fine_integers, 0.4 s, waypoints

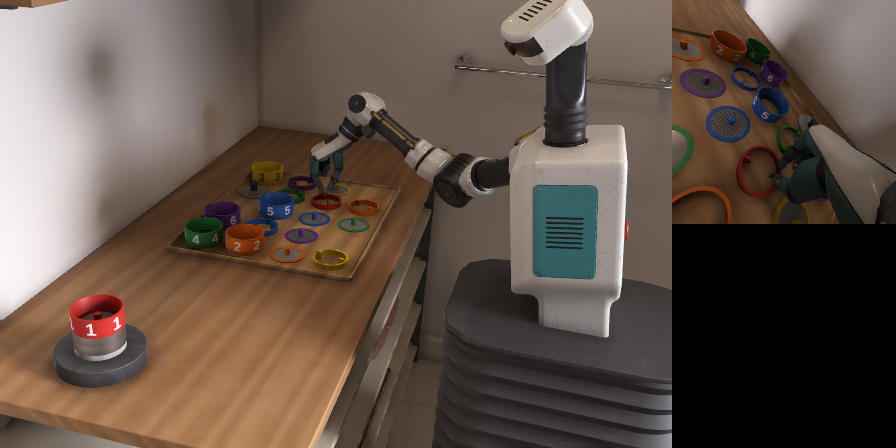R 597 -485 851, 0 0 -100, 89 45 0, 1, tips 15 35 124, 16 59 125, 6 43 74, -10 40 66, -22 39 59. Base. Camera 49 1163 1543, 27 -87 -42, -95 -32 4
59691,-48521,85058,-16427,-26766,60,128,1503,3464,12413,1572,5860,12540,595,4325,7421,-974,4019,6597,-2161,3899,5930,0,0,0

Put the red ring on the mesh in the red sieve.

59726,-48672,82300,-16405,-26811,137,144,1490,3470,12348,1536,5892,12551,588,4334,7384,-980,4036,6576,-2139,3915,5894,0,1,0
